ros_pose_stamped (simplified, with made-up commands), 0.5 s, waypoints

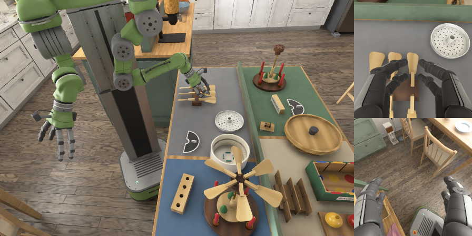R 390 -301 276, 31 -53 -79, -87 -50 0, 126, tips 18 -74 147, 18 74 147, -18 74 147, -18 -74 147. L 163 444 97, 26 50 -82, 89 -47 0, 21, tips 18 19 147, 18 -19 146, -18 -18 146, -18 18 146. Base. Camera 979 -9 839, -67 21 -71, 38 92 -8
right_pose: {position: {x: 0.3902, y: -0.3009, z: 0.2755}, orientation: {x: 0.819, y: -0.472, z: 0.283, w: 0.161}}
right_gripper: {position: 0.1261}
right_thumb: {thumb_x: 0.0184, thumb_y: -0.0739, thumb_z: 0.1467}
right_index: {index_x: 0.0184, index_y: 0.0737, index_z: 0.1467}
right_middle: {middle_x: -0.0184, middle_y: 0.0737, middle_z: 0.1467}
right_ring: {ring_x: -0.0184, ring_y: -0.0737, ring_z: 0.1467}
left_pose: {position: {x: 0.1631, y: 0.4443, z: 0.0966}, orientation: {x: -0.818, y: -0.494, z: -0.253, w: 0.154}}
left_gripper: {position: 0.0214}
left_thumb: {thumb_x: 0.0184, thumb_y: 0.0188, thumb_z: 0.1465}
left_index: {index_x: 0.0184, index_y: -0.0186, index_z: 0.1462}
left_middle: {middle_x: -0.0184, middle_y: -0.0182, middle_z: 0.1463}
left_ring: {ring_x: -0.0184, ring_y: 0.0183, ring_z: 0.1462}
base: {forward: 0.0000, left: 0.0000, turn_left: 0.000}

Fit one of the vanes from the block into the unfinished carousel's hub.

right_pose: {position: {x: 0.3903, y: -0.3001, z: 0.2754}, orientation: {x: 0.819, y: -0.472, z: 0.283, w: 0.162}}
right_middle: {middle_x: -0.0184, middle_y: 0.0736, middle_z: 0.1467}
left_pose: {position: {x: 0.1634, y: 0.4452, z: 0.0513}, orientation: {x: -0.817, y: -0.497, z: -0.251, w: 0.153}}
left_gripper: {position: 0.0217}
left_thumb: {thumb_x: 0.0184, thumb_y: 0.0185, thumb_z: 0.1461}
left_index: {index_x: 0.0184, index_y: -0.0189, index_z: 0.1463}
left_middle: {middle_x: -0.0184, middle_y: -0.0185, middle_z: 0.1464}
left_ring: {ring_x: -0.0184, ring_y: 0.0187, ring_z: 0.1463}
